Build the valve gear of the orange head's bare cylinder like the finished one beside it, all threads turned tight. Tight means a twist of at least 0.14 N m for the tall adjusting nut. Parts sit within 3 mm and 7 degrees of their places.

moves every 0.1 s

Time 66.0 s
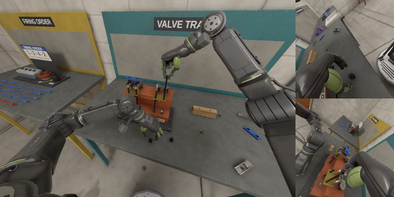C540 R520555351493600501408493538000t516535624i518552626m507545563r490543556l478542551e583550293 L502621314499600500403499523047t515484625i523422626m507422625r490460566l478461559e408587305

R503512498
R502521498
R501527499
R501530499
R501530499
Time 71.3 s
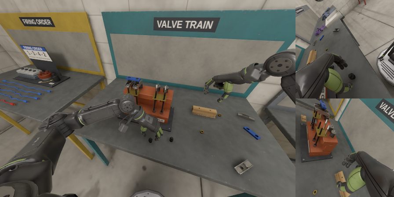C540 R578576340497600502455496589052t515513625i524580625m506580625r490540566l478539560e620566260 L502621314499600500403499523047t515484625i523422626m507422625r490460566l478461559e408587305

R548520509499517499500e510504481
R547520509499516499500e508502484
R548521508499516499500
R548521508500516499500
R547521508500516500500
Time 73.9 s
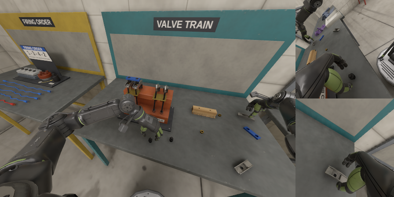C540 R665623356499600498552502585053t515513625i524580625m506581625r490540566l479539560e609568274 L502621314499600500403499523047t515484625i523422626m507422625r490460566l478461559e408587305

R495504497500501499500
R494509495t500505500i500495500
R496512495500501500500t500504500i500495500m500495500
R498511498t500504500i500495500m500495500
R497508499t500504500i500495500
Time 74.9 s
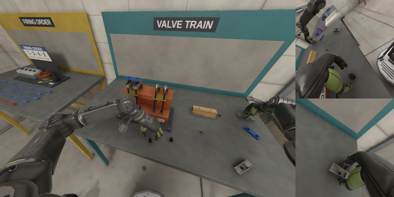C540 R663630355500600498553502585026t515525625i524566626m506566625r490540566l479539560e610573272 L502621314499600500403499523047t515484625i523422626m507422625r490460566l478461559e408587305

Rt500505500i500497500m500495500
Rt500504499m500499499
Rt501508498i499497499m500498499r500500498l500500499
Rt501512496i499495498m500496498r500500497l501500497
Rt501513497i499494498
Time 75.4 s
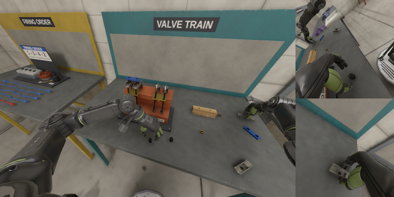C540 R663630355500600498553502585023t515527624i523565626m507565625r490540564l479539558e610573272 L502621314499600500403499523047t515484625i523422626m507422625r490460566l478461559e408587305

Rt501513497i499493498m499493498r500500497
R497497498t501512497r500500497l501500498
R496497498l500500498
Rm500494498r500500497l500500498
Rr500500497l500500498
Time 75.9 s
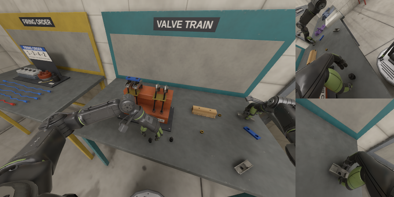C540 R663630355500600498553502585022t515527624i523564625m506565625r490540560l479539555e611574270 L502621314499600500403499523047t515484625i523422626m507422625r490460566l478461559e408587305

hold
Rr500501497l500501498
R498496499
R498493499
R498489499r499501499l500501499
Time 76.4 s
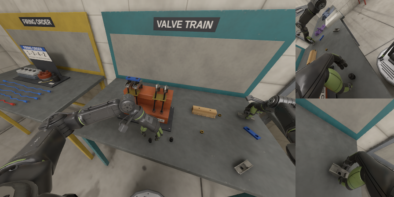C540 R663628355500600498553502585022t515527624i523564625m506565625r490541557l479540552e611574270 L502621314499600500403499523047t515484625i523422626m507422625r490460566l478461559e408587305

R499484499
R491479499500497500500
R476477499500492500500r500501499l500501499e515500481
R464477497500488500500e518501474
R455476496500485500500
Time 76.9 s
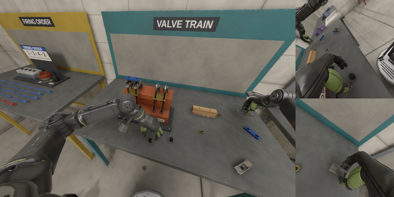C540 R652618355500600498542502591022t515527624i523564625m506565625r490542556l478542551e617573263 L502620314499600500403499523047t515484625i523422626m507422625r490460566l478461559e408587305

R450474497500483500500
R448474499500483500500
R448474499500483501500
R449475498500482501500
R449475498500482501500
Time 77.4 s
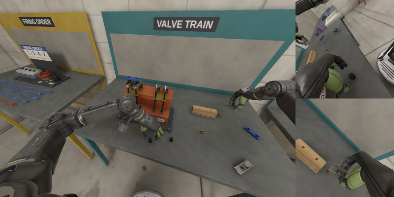C540 R625605354501600498511502599022t515527624i523564625m506565625r490542556l478542551e621572256 L502621314499600500403499523047t515484625i523422626m507422625r490460566l478461559e408587305

R449475498500483501500
R448474498501483501500
R449474498500483500500e496492509
R449475498500482500500
R449476498500482500500
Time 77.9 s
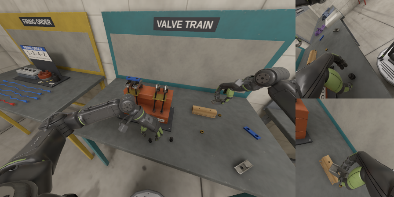C540 R598593353501600499478502598022t515527624i523564625m506565625r490542556l478542551e620570260 L502621314499600500403499523047t515484625i523422626m507422625r490460566l478461559e408587305

R449477498500483501500
R449475498500483501500
R449476498500483500500
R449476497500483500500
R449476497500483500500
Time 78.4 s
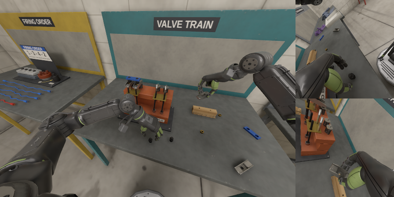C540 R571581352501600499448502586022t515527624i523564625m506565625r490542556l478542551e613566271 L502621314499600500403499523047t515484625i523422626m507422625r490460566l478461559e408587305

R449476497500483500500
R450477498499483501500
R449477498500483501500e474484525
R449478499500483500500
R450479502500483500500
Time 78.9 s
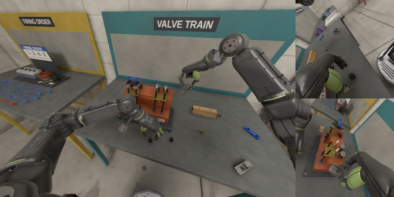C540 R544569352502600498424502565022t515527624i523564625m506565625r490542556l478542551e600559284 L502621314499600500403499523047t515484625i523422626m507422625r490460566l478461559e408587305

R449481506500483500500
R450484510500483500500
R450486513500483500500
R451487515500483501500t500512497i500493498m499494497r500501500
R455490515500485501500
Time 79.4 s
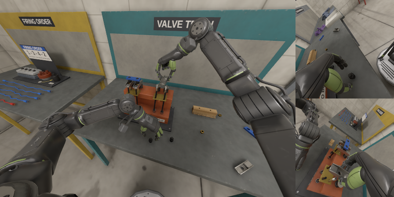C540 R517561359501600498407502537022t515527624i524564625m506564625r490543556l478542551e574549296 L502621314499600500403499523047t515484625i523422626m507422625r490460566l478461559e409587305

R468499511501489500500
R482508506501494500500e478492503
R495511502e496498501
R501508499
R502504498
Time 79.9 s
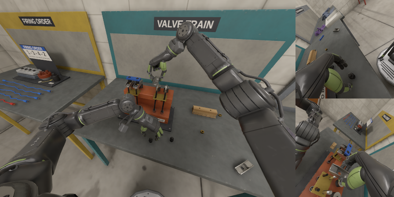C540 R510565362501600498404502529022t515527624i524564625m506565625r490543556l478542551e564545297 L502621314499600500403499523047t515484625i523422626m507422625r490460566l478461559e409587305

R501501498500500500500
R500499498
hold
R502499498
R504501498499500500500
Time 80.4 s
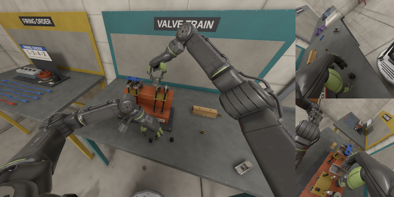C540 R510565362502600498404502529022t515527624i524564625m506565625r490543556l478542551e564546297 L502621314499600500403499523047t515484625i523422626m507422625r490460566l478461559e409587305

R505502499498500500500
R503502499498500500500
R501501498
R501501498
R502502498
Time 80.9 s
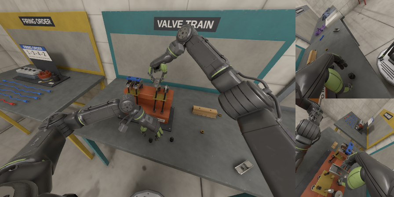C540 R511567362502600496404503529022t515527624i524564625m506565625r490543556l478542551e564546298 L502621314499600500403499523047t515484625i523422626m507422625r490460566l478461559e409587305

R502504498
R501504498
hold
hold
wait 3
R503499498
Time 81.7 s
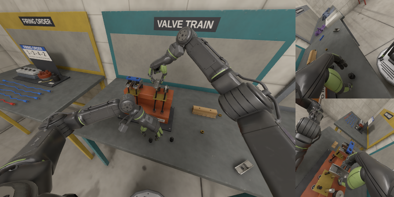C540 R511568362502600496404503529022t515527624i524564625m506565625r490543556l478542551e564547298 L502621314499600500403499523047t515484625i523422626m507422625r490460566l478461559e409587305

hold
hold
R501499498
hold
hold
R502503498
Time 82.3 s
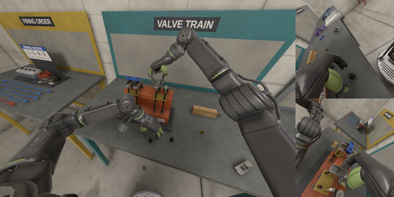C540 R511569362502600496404503529022t515527624i524564625m506565625r490543556l478542551e565548298 L502621314499600500403499523047t515484625i523422626m507422625r490460566l478461559e409587305

R503507498
R503510498
R502511498
R502508498
R502505498
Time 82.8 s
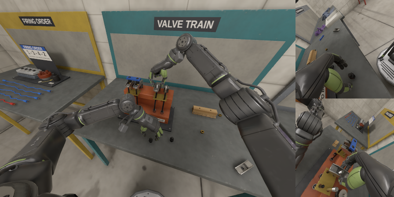C540 R512574362502600496404503529022t515527624i524564625m506565625r490543556l478542551e567551298 L502621314499600500403499523047t515484625i523422626m507422625r490460566l478461559e409587305

hold
hold
hold
Rt501507499i499496499m500497499
R502498499t500501500i500499500m500499500
R502496499t500498500i500502500m500502500
